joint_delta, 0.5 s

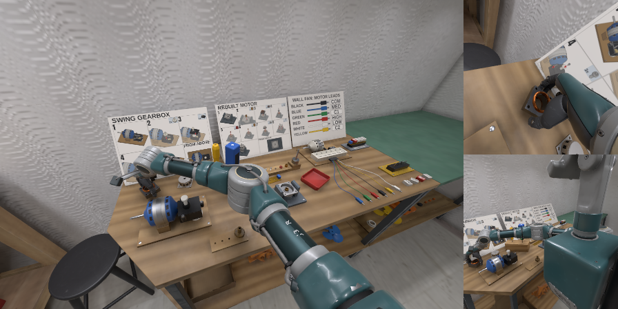R joints 81 -9 -86 53 64 -55 26, 628 259 864, -1 0 -100, 76 65 -1, 66, tips 15 5 125, 24 86 125, 6 86 125, -10 40 66, -22 39 60. Torso joints 626. Base. Head -9 36. Camera 141 -14 1363, 80 -13 -59, -16 -99 0

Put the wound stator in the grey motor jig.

R500500500500500500500474t502532496i499481498m499481497r500500497l501500497 B500500500
